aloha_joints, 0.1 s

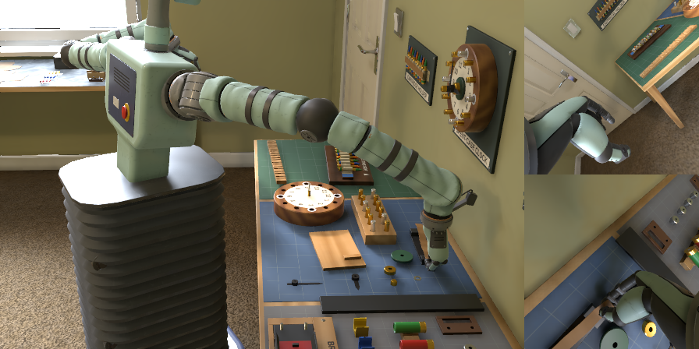R joints 71 84 -113 43 -57 71 -121, 426 -664 28, 33 55 -77, -39 -66 -64, 0, tips 13 31 104, 18 45 106, 4 44 105. L joints -41 70 60 134 116 -80 21, 301 419 203, 0 1 -100, -94 34 0, 26, tips 13 -12 104, 13 -66 105, 5 -36 62. Torso joints 223. Base. Camera -437 -1441 753, 44 79 -42, 87 -49 -1
[-0.711, 1.219, 1.047, 2.337, 2.029, -1.398, 0.365, 0.33, 0.013, -0.012, 0.104, 0.013, -0.066, 0.105, 0.005, -0.036, 0.062, 1.234, 1.464, -1.975, 0.753, -0.994, 1.247, -2.112, 0.00, 0.013, 0.031, 0.104, 0.018, 0.045, 0.106, 0.004, 0.044, 0.105, 0.223, 0.000, 0.000, 0.000]

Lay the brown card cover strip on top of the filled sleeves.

[-0.711, 1.219, 1.047, 2.336, 2.029, -1.398, 0.365, 0.33, 0.013, -0.012, 0.104, 0.013, -0.066, 0.105, 0.005, -0.036, 0.062, 1.256, 1.479, -1.982, 0.772, -1.010, 1.254, -2.102, 0.00, 0.013, 0.035, 0.104, 0.018, 0.042, 0.106, 0.004, 0.042, 0.105, 0.224, 0.000, 0.000, 0.000]
